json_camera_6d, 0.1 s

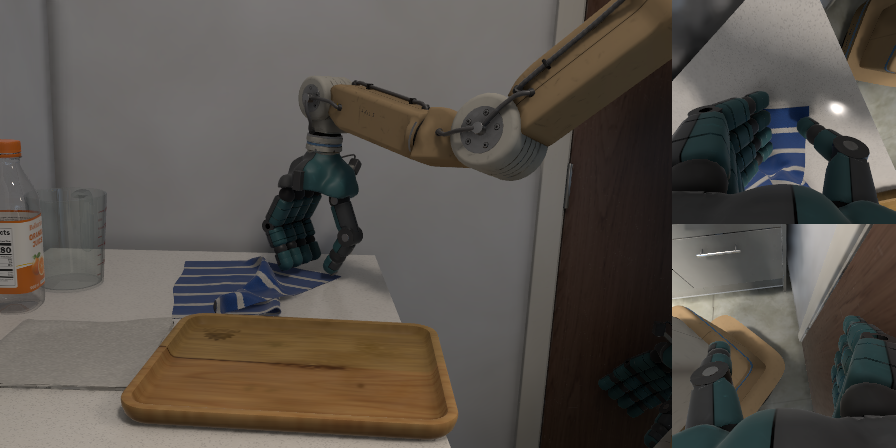R 594 372 1352, -68 71 19, 9 -18 98, 156, tips 0 -96 181, 43 93 184, 14 93 184, -14 93 184, -43 93 184. L -35 54 1177, -8 97 24, 84 20 -50, 38, tips 0 33 181, 43 -31 184, 14 -31 184, -14 -31 184, -43 -31 184. Camera 1245, 3 -98 -21
{"right": {"position": [0.594, 0.372, 1.352], "rotation": [-0.727, -0.685, -0.058, 0.088, -0.176, 0.980], "gripper": 0.156, "thumb": [0.000, -0.096, 0.181], "index": [0.043, 0.093, 0.184], "middle": [0.014, 0.093, 0.184], "ring": [-0.014, 0.093, 0.184], "little": [-0.043, 0.093, 0.184]}, "left": {"position": [-0.035, 0.054, 1.177], "rotation": [0.531, -0.159, 0.832, 0.843, 0.195, -0.501], "gripper": 0.038, "thumb": [0.000, 0.033, 0.181], "index": [0.043, -0.031, 0.184], "middle": [0.014, -0.031, 0.184], "ring": [-0.014, -0.031, 0.184], "little": [-0.043, -0.031, 0.184]}}

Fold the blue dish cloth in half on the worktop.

{"right": {"position": [0.594, 0.372, 1.352], "rotation": [-0.726, -0.685, -0.058, 0.088, -0.176, 0.980], "gripper": 0.156, "thumb": [0.000, -0.096, 0.181], "index": [0.043, 0.093, 0.184], "middle": [0.014, 0.093, 0.184], "ring": [-0.014, 0.093, 0.184], "little": [-0.043, 0.093, 0.184]}, "left": {"position": [-0.035, 0.054, 1.178], "rotation": [0.532, -0.159, 0.832, 0.843, 0.196, -0.501], "gripper": 0.038, "thumb": [0.000, 0.034, 0.181], "index": [0.043, -0.030, 0.184], "middle": [0.014, -0.030, 0.184], "ring": [-0.014, -0.030, 0.184], "little": [-0.043, -0.030, 0.184]}}
